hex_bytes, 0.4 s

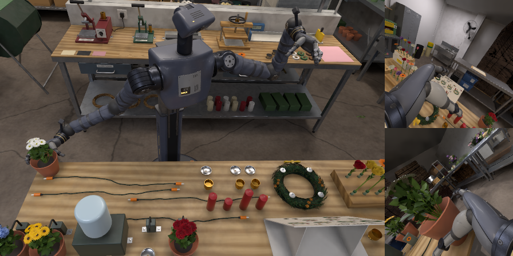R -668 1045 772, 30 7 -95, -95 -8 -30, 96, tips 16 -34 110, 21 125 111, 4 126 112, -13 127 108, -29 118 91. L 496 508 960, -46 40 -79, -80 20 56, 96, tips 15 12 123, 21 -106 124, 4 -106 125, -13 -107 122, -28 -104 102. Base. Camera 1114, 5 71 71, 100 -7 0

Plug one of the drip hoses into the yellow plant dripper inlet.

8D77B165466B75D8990007F780A80E8008008008008008008008008007FE80A7F0800800800800800800000800800800800800800800800800800800800800800800800800800
